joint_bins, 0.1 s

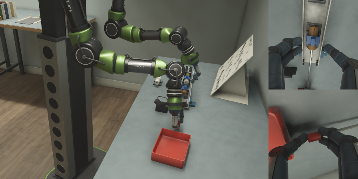R joints -24 9 80 -27 -84 -73, 528 -50 44, 14 28 -95, -24 94 25, 20, tips 0 -19 145, 12 18 146, -12 18 146. L joints 3 -12 112 -9 -60 -166, 450 257 105, 0 1 -100, 97 26 0, 45, tips 0 32 146, 12 -30 147, -12 -30 147. Torso joints 794. Base. Camera 773 -929 671, -41 78 -47, 87 49 5

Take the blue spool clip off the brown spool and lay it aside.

128 128 128 128 128 128 10 128 128 128 128 128 128 128 128 128 128 128 128 128 128 128 91 128 128 128 128 128 128 128 128 128 128 128 128 128
